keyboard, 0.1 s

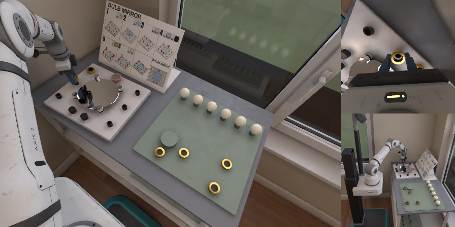R -398 606 585, 0 100 1, -31 -1 95, 39. Base. Camera 671, 7 82 56, 100 -8 0

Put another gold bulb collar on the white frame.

> f4 x10
